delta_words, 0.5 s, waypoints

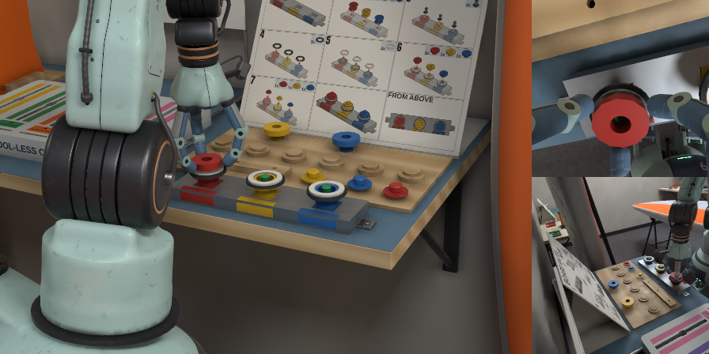R -113 515 1246, 0 100 0, 31 0 -95, 50, tips 0 -33 147, 28 17 146, -28 16 146. Camera 1431, -2 41 91, 100 4 0

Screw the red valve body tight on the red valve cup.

R right 0 ccw 56 open 6t500498500i502502500m498501500
